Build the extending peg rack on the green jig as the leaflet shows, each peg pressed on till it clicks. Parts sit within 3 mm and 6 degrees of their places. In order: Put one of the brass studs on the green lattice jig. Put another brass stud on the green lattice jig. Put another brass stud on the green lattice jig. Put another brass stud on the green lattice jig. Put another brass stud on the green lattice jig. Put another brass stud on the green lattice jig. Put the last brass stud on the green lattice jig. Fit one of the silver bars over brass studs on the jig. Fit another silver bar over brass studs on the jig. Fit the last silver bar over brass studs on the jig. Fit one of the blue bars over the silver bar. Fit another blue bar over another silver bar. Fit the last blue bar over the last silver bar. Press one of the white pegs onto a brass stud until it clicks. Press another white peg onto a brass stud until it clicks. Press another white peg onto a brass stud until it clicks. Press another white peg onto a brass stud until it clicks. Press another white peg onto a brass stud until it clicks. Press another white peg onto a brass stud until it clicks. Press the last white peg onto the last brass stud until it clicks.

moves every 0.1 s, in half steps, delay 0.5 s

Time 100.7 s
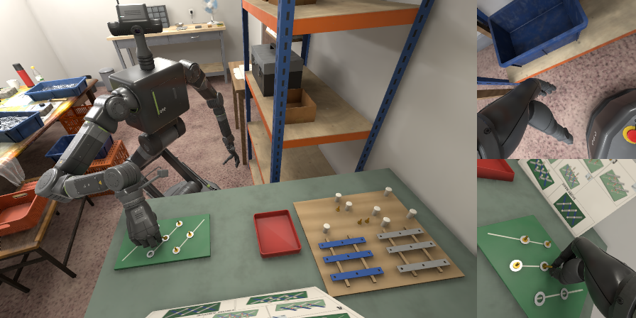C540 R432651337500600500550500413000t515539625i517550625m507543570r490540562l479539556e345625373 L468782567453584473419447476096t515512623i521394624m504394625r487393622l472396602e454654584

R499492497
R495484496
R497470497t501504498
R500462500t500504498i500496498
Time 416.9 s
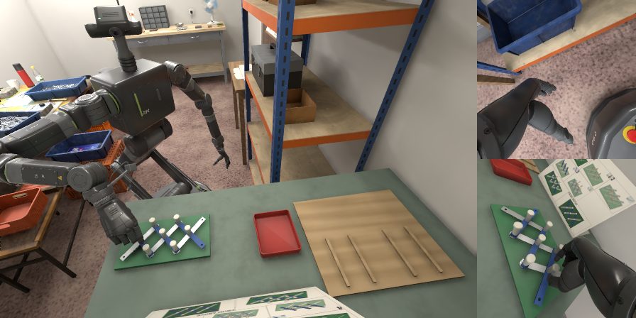C540 R417646338502600498571497429020t515523624i515571626m506544574r490540566l478539560e320591366 L449782566453584472419447475096t515512623i521394624m504394625r487393622l472396602e434654583

R486460557
R490472548
R495482530
hold
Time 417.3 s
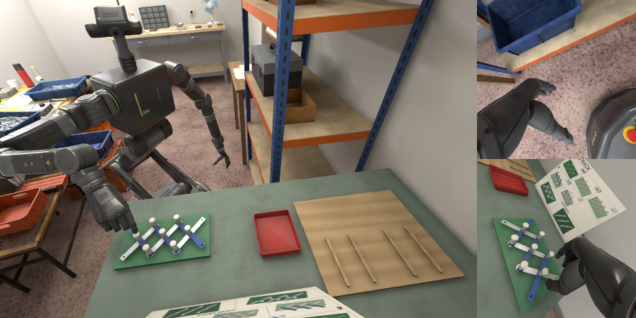C540 R416629340502600498571497429032t515514624i515580625m506544574r490540566l478539560e319589366 L449782565453584472419447475096t515512623i521394624m504394625r487393622l472396602e434654583

R503498503
hold
hold
hold
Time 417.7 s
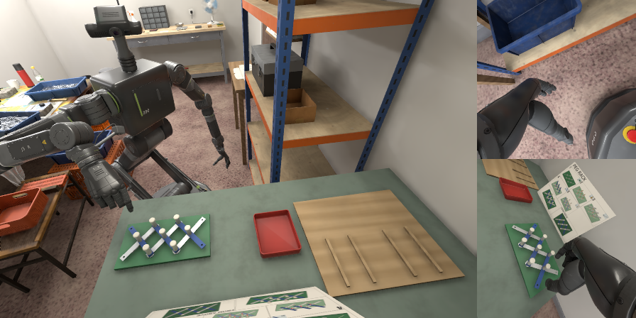C540 R413620349502600498570497429032t515514624i515580625m506544574r490540566l478539560e318589367 L449782566453584472419447475096t515512623i521394624m504394625r487393622l472396602e434654583

hold
hold
hold
hold
